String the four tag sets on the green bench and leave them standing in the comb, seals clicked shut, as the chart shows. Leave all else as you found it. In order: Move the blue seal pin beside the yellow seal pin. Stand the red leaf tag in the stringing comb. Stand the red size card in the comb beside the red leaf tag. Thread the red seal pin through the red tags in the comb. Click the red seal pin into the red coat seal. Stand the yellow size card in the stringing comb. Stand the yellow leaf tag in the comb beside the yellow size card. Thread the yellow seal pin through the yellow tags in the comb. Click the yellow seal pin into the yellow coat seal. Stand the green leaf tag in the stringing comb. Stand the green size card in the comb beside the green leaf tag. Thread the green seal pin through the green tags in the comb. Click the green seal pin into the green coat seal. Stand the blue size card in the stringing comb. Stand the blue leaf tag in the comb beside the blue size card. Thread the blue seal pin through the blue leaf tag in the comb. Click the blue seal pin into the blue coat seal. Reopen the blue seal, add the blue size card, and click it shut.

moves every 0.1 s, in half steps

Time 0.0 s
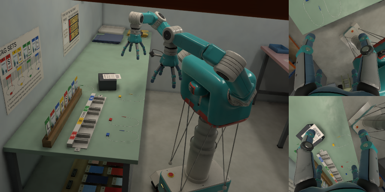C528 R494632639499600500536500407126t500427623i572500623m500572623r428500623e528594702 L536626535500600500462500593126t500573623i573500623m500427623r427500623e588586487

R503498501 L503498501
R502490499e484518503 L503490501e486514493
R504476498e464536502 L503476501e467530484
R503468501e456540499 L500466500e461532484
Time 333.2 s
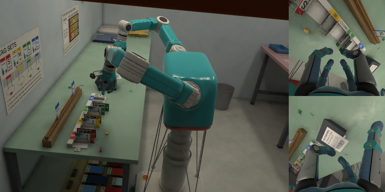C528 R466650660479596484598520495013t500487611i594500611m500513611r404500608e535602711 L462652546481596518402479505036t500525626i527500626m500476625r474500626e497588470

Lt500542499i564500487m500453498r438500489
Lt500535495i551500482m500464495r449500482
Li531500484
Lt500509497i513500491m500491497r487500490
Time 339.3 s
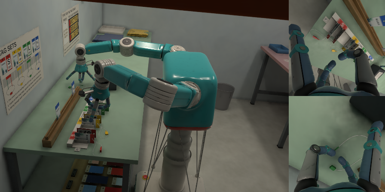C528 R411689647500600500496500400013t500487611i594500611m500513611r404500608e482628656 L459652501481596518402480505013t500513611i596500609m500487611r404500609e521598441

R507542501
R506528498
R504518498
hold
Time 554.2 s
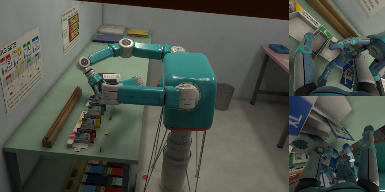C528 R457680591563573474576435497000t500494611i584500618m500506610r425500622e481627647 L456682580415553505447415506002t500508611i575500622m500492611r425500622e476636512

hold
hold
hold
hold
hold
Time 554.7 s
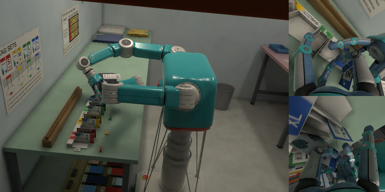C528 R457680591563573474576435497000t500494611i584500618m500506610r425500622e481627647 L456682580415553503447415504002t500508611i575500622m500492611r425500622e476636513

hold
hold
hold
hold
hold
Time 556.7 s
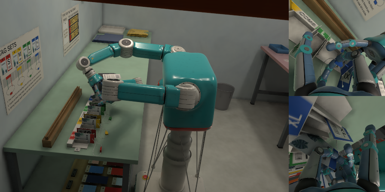C528 R457680591563573474576435497000t500495610i586500617m500505610r423500621e481627647 L454682580412546507454411501002t500507611i577500621m500492611r422500621e476633513

L494496500504502509500t500484485r502500500
Ri498500501 Lr502500501
Ri495500503 L503498501501500502500
hold
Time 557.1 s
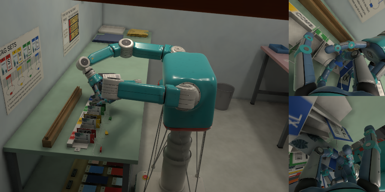C528 R457680591563573474576435497000t500495610i583500618m500505610r424500622e481627647 L453681581410543508457410500002t500507611i576500621m500492611r424500622e476632514

hold
hold
R501498497 L501494502e501484508
L500494504e501480508
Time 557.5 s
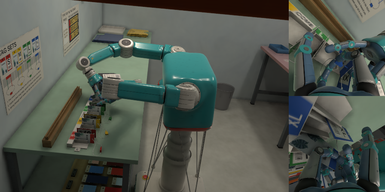C528 R457680591563573474576435497000t500495610i580500620m500505610r424500622e481628647 L453681581410543508457410500002t500507611i576500621m500492611r424500622e476631515

L502494506e502482510
L502498506e502484510
L502498506e502486510
R502498499 L502498506e502484510
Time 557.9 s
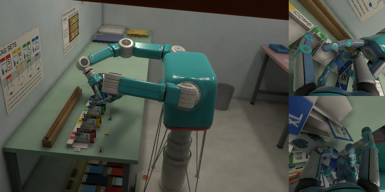C528 R457680591563574474576435497000t500495610i580500621m500505610r424500622e481627646 L453681582410542508457410500002t500507611i576500621m500492611r424500622e476627517

L502498506e503482512
L503496507e504482514
L503496507e503484512
L501496508e503484512
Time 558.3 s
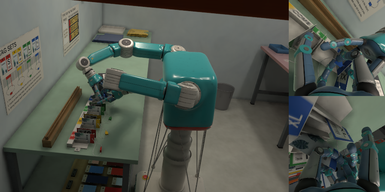C528 R457680591563574474576435497000t500495610i579500621m500505609r424500622e481627646 L453681583410542508457410500002t500507611i576500621m500492611r424500622e477624520

Le503488512
hold
hold
R503494497500500500500
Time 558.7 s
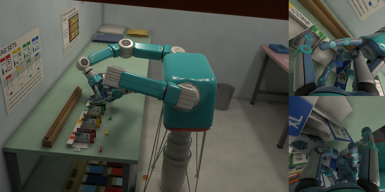C528 R457680591563573474575434497000t500495610i579500621m500505609r424500622e481628647 L453681583410543508457410500002t500507611i576500621m500492611r424500622e477622521

hold
hold
L503498503
L503496503502498499500
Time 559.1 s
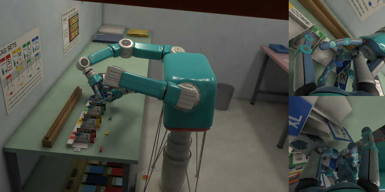C528 R457680591563573474575434497000t500495610i579500621m500505609r424500622e481628647 L453681583410543508457410500002t500507611i576500621m500492611r424500622e477622521

L503496503502494499500e505496517
L505496507e508488525
R502496495 L504496509e509484520
R501494493 L503494512
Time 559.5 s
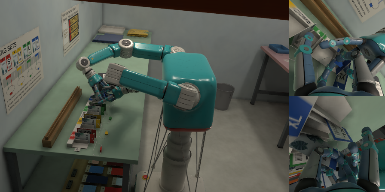C528 R457680591563573474575434497000t500495610i579500621m500505609r424500622e481628646 L453681584410543506457410498002t500507611i576500621m500492611r424500622e479619524

R502496490 L505496513
L504500516
R502498490 L504496516
R503496488
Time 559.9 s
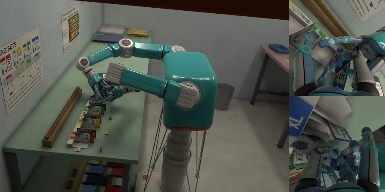C528 R457680591563573474575434496000t500495610i579500621m500505609r424500622e481627646 L453681585410543505457410498002t500507611i576500621m500492611r424500622e479620525

hold
hold
hold
R504496490 L505494507
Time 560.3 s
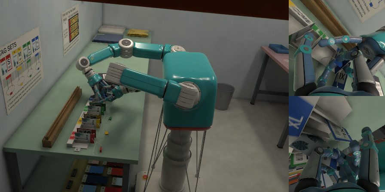C528 R457680591563573474575434496000t500495610i580500621m500505609r424500622e481627646 L453681585410543505457410498002t500507611i576500621m500492611r424500622e479620526

R503496492 L503494503
R504496494 L504494498
R505496496 L503496497
L503496497
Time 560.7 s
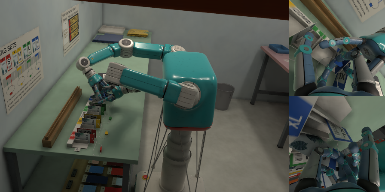C528 R457680591563573474575434497000t500495610i579500621m500505609r424500622e481627646 L453681584410543506457410498002t500507611i576500621m500492611r424500622e479619524

R502496495
hold
hold
hold
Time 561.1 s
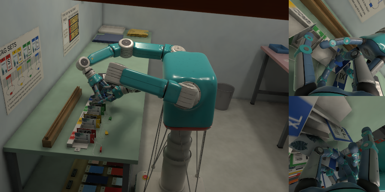C528 R457680591563573474575434497000t500495610i579500621m500505609r424500622e481627646 L453681584410543506457410498002t500507611i576500621m500492611r424500622e479619524

hold
Lt500485486i499500500m500524475
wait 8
R502498495 L502498499
L502500499
R502500495
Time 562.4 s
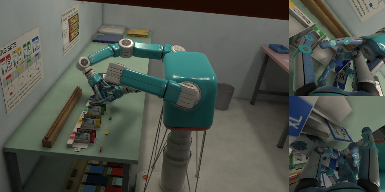C528 R457680591563573474575434497000t500495610i579500621m500505609r424500622e481627646 L453681584410543506457410498002t500507611i575500622m500492611r424500622e479619524

L502500499
hold
hold
hold
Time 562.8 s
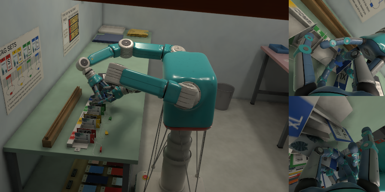C528 R457680591563573474575434497000t500495610i579500621m500505609r424500622e481628646 L453681584410543506457410498002t500507611i575500622m500492611r424500622e478620524

hold
L501498502
hold
L501498502501504502500
L503498501503508501500
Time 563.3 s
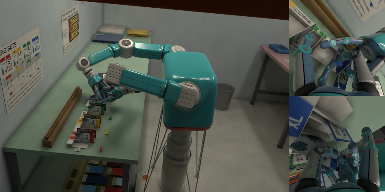C528 R457680591563573474575434497000t500495610i579500621m500505609r424500622e481628646 L453681584410542507457410498002t500507611i575500622m500492611r424500622e478620524

L502496504504506500500
R502498495
R501498493 L502496506
hold
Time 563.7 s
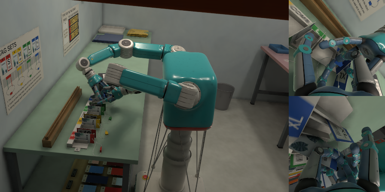C528 R457681591563573474575434497000t500495610i579500621m500505609r424500622e481628646 L453681584410542510457410498002t500507611i575500622m500492611r424500622e478620523

R503496492
hold
L502496506
hold
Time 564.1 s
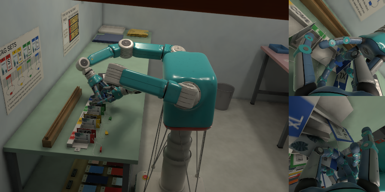C528 R457681591563573474575434496000t500495610i579500621m500505609r424500622e481628646 L453681584410542510457410498002t500507611i575500622m500492611r424500622e478620523

hold
L505496507497492499500
L505496507496486500500e508492535
L503496507496490502500e513482536
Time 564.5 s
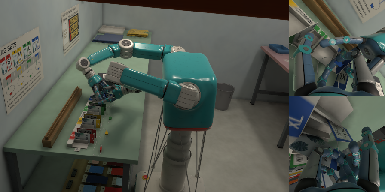C528 R457681591563573474575434496000t500495610i579500621m500505609r424500622e481628646 L453682584410543504457410497002t500507611i575500622m500492611r424500622e479619526

R503496492 L503494507498496501500e508484518
R502496488 L500494506e505494511
Le504496509
L503496507
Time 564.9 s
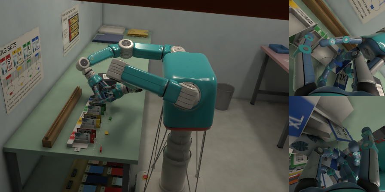C528 R457681590563574474575434496000t500495610i579500621m500505609r424500622e481628645 L453681584409542502458409497002t500507611i575500622m500492611r424500622e480617528

L503496507
hold
hold
L503496507500498500500
hold
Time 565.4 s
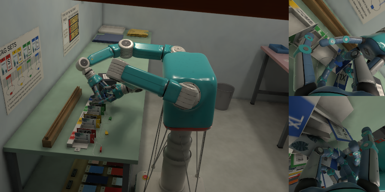C528 R457681590563574474575434496000t500495610i579500621m500505609r424500622e481628645 L453681584409542502458410497002t500507611i575500622m500492611r424500622e480617529

R504496490 L503496507500498500500
R503496488
L501496508
R503496488 L503496507
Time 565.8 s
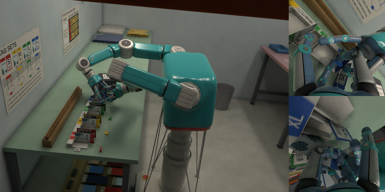C528 R457681590563574474575434496000t500495610i579500621m500505609r424500622e481628645 L453681585409543500457410497002t500507611i575500622m500492611r424500622e481617530

hold
hold
hold
R503496492
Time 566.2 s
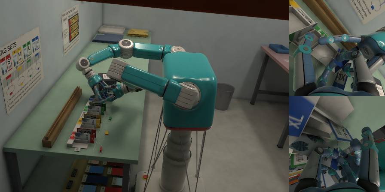C528 R457681590563574474575434496000t500495610i579500621m500505609r424500622e481628645 L453681585409543500458410497002t500507611i575500622m500492611r424500622e481617530

R504496498
R503496501 L503496503
R503496503 L503496501
R503496503 L502496499
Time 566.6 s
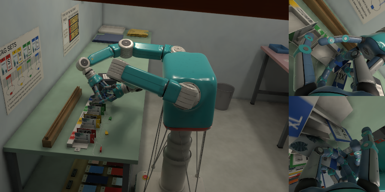C528 R457680591563573474575434497000t500495610i579500621m500505609r424500622e481628646 L454681585410543500457410496002t500507611i575500622m500492611r424500622e481617530

hold
R501496502
hold
hold
Lm500524474
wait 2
L501498502
Rt500514488i501500499m500480482r498500499 L502498504
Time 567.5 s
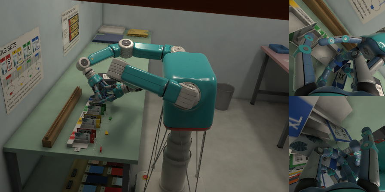C528 R457680591563573474575434497000t500495610i579500621m500505609r424500622e481628646 L454681585409543500458410497002t500507611i575500622m500492611r424500622e481617530

Rt500506494i508500495m500490492r490500495
Rt500496499i511500493m500503500r485500491
Rt500493501i511500493m500508502r486500491
Rt500493501i509500493m500508502r491500493
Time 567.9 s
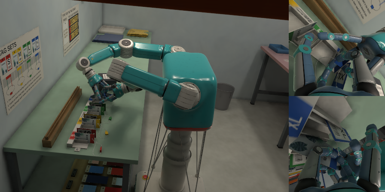C528 R457680591563573474575434497003t500491610i589500615m500508609r412500615e481628647 L454681586410543500457410497002t500507611i575500622m500492611r424500622e481617530

Rt500495501i507500494m500507502r492500493
Rt500498500i504500497m500503501
Ri505500495
R499496503t500501500i503500497m500499500
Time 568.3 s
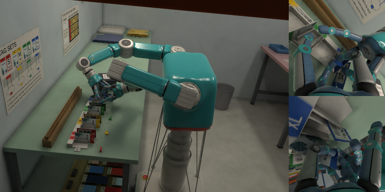C528 R457680591563573474575434497013t500487611i593500611m500514611r405500609e481628647 L454681586410543500457410497002t500507611i575500622m500492611r424500622e481617530

R496490506498504501500i502500498
R495488509496506500500
R494486511494504500500
R493484514495502504500t500499500 L502496495
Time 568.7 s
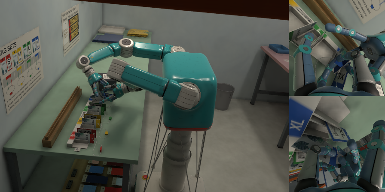C528 R455678593562573470575434497012t500488611i596500608m500513611r404500608e481627649 L454681586410543500457410497002t500507611i575500622m500492611r424500622e481617530

R493476518499502509500 L502498488
R498466538503500516500m500501500 L501498482
R506454567505498528500 L501498478
R514450590507498536500 L501494471
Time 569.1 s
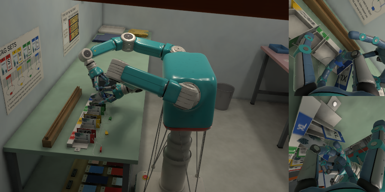C528 R454673599555579471581442496013t500487611i596500608m500513611r404500608e484619661 L454681583410543500457410497002t500507611i575500622m500492611r424500622e480617527

R523452601506498541500 L500486465
R528456603506498541500e573432612 L505482465499500492500
R531458604506498541500 L517482473498500479500
R531458604508498540500 L528486484497500467500
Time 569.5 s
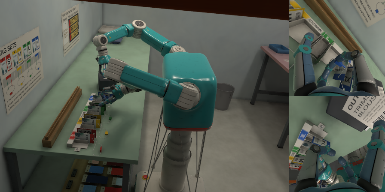C528 R459663625524594476596474495013t500487611i596500608m500514611r404500608e500604686 L455679575413549500451413497002t500507611i575500622m500492611r424500622e479613519

R531456604508500540500 L535492496495502457500
R528456603506500541500 L538500503496502450500t500484485m500524476e499484468
R528456603506498541500 L537508506497502447500
R526462593507498536500 L534516508498502449500
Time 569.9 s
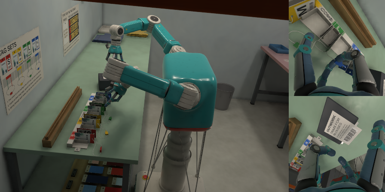C528 R464655645497598480600502494013t500487611i596500608m500514611r404500608e523600705 L462680575433574499426433500002t500507611i575500622m500492611r424500622e478610512

R521472571505498528500 L528524510498502449500
R512482543505500517500 L521530513500502448500
R505490517 L513532516500500448500
L510532518498500449500
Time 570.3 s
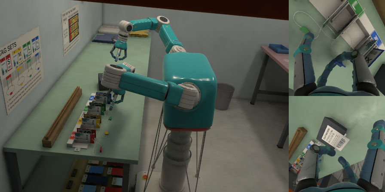C528 R467650658478596484598521495013t500487611i596500608m500514611r404500608e536602711 L469687578471596499404471501002t500507611i575500622m500492611r424500622e477617510

L509530520497500451500
L508530518499500461500
L504528509500500480500
L503522503500500494500
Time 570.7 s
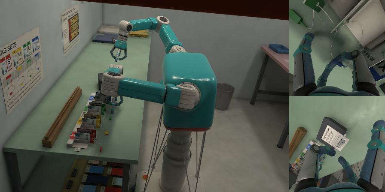C528 R467650658479596484598521495013t500487611i596500608m500514611r404500608e536602711 L471694582498600498400498501002t500507611i575500622m500492611r424500622e476626512

L502516499
L502508499t500491493m500514489
Lt500500499m500501500
Lt500502500m500499500
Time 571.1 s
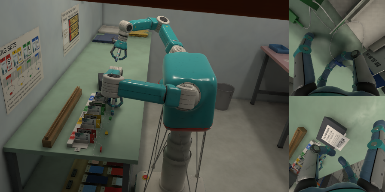C528 R467650658479596484598521495013t500487611i596500608m500514611r404500608e536601711 L471696582500600499400500501002t500507611i575500621m500492611r423500621e476628512

Lt500503500m500497500
Lt500504500m500496500
Lt500508500i506500497m500492500r496500498
Li515500492m500493500r490500494
